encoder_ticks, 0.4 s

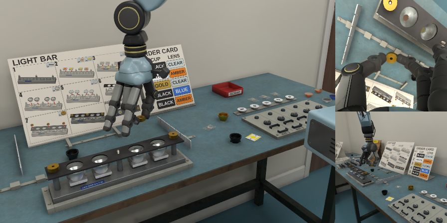R joints -23 42 27 99 -25 45 -64, 566 470 932, 0 0 -100, -59 81 0, 19, tips 0 -22 175, 30 98 175, 0 20 177, -30 105 172. Torso joints 522. Base. Camera -289 663 1308, 88 -28 -39, -32 -95 -4
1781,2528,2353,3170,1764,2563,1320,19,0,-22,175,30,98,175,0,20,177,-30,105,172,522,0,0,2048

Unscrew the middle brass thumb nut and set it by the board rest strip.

1754,2535,2280,3163,1822,2538,1530,4,0,-11,171,30,98,175,0,2,170,-30,108,170,522,0,0,2048
